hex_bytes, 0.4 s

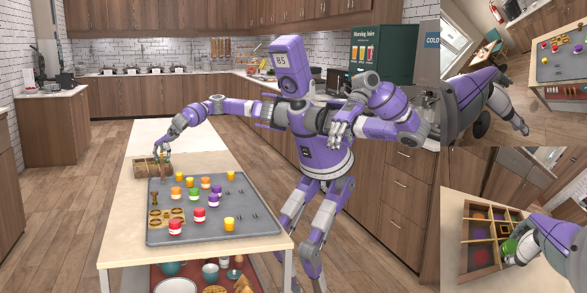R -303 572 1843, 0 100 0, -93 0 38, 38, tips 15 21 124, 24 73 125, 6 74 125, -10 42 56. L 401 332 1229, 0 100 0, 75 0 66, 96, tips 15 12 123, 21 -106 124, 4 -106 125, -13 -107 122. Base. Camera 632, 0 27 96, 100 2 0

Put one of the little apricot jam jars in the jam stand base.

8008008008008008007DC8007B680180083A80280083A8018007E1851800800800800800800000800800800800800800800800800800800800800800800
